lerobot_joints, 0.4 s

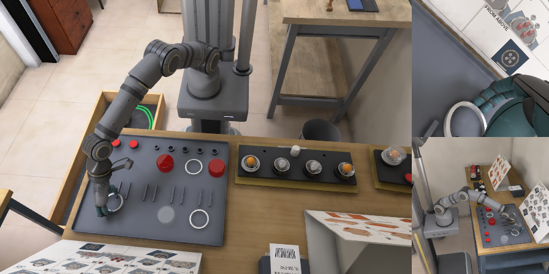R joints 26 47 -3 66 18 41 -30, 596 -235 903, -13 2 -99, 98 -14 -13, 48, tips 13 9 104, 20 70 105, 5 70 105. Torso joints 514. Base. Camera 871 110 1735, -55 -8 -83, -10 99 -3
{"j1.pos": 25.6, "j2.pos": 46.6, "j3.pos": -3.2, "j4.pos": 65.9, "j5.pos": 17.9, "j6.pos": 40.8, "j7.pos": -30.2, "grip.pos": 60, "thumb_x.pos": 12.8, "thumb_y.pos": 9.0, "thumb_z.pos": 104.4, "index_x.pos": 19.8, "index_y.pos": 69.7, "index_z.pos": 105.2, "middle_x.pos": 5.3, "middle_y.pos": 70.0, "middle_z.pos": 105.3, "t1.pos": 514.2, "forward.pos": 0.0, "left.pos": 0.0, "turn_left.pos": 0.0}

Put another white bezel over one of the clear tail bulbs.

{"j1.pos": 25.6, "j2.pos": 46.7, "j3.pos": -3.2, "j4.pos": 66.0, "j5.pos": 17.9, "j6.pos": 40.6, "j7.pos": -30.2, "grip.pos": 48, "thumb_x.pos": 12.8, "thumb_y.pos": 13.9, "thumb_z.pos": 104.4, "index_x.pos": 19.8, "index_y.pos": 64.6, "index_z.pos": 105.2, "middle_x.pos": 5.3, "middle_y.pos": 65.0, "middle_z.pos": 105.3, "t1.pos": 514.1, "forward.pos": 0.0, "left.pos": 0.1, "turn_left.pos": 0.0}
